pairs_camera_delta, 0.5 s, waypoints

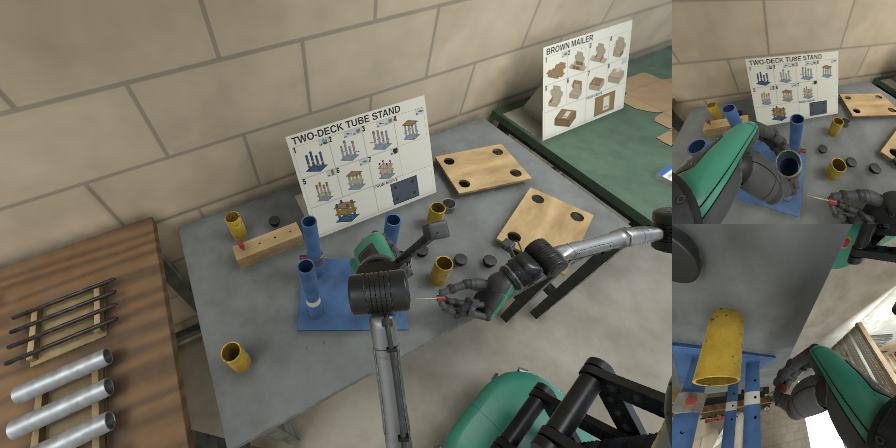R 244 166 719, -100 2 3, 3 93 37, 6, tips 15 35 124, 24 54 126, 6 57 125, -10 43 56, -22 42 51. L 116 70 597, 54 32 77, 49 63 -61, 36, tips 15 -20 124, 23 -72 125, 7 -72 125, -10 -43 56, -22 -42 51. Base. Camera 770, -4 -61 -79

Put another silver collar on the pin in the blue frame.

R: position x=+0 y=+0 z=+0 grip=-6 thumb thumb_x=-1 thumb_y=+7 thumb_z=-2 index index_x=-1 index_y=-4 index_z=-2 middle middle_x=+0 middle_y=-5 middle_z=-2 ring ring_x=+0 ring_y=-1 ring_z=+0 little little_x=+1 little_y=+0 little_z=+0 | L: position x=+3 y=+54 z=+68 rotation rx=-0.3 ry=-1.5 rz=+1.1 grip=-15 thumb thumb_x=+1 thumb_y=-14 thumb_z=-3 index index_x=-1 index_y=+8 index_z=-2 middle middle_x=+0 middle_y=+6 middle_z=-2 ring ring_x=+0 ring_y=+0 ring_z=+0 little little_x=+0 little_y=+0 little_z=+0 | base forward=+0 left=+0 turn_left=+0.0
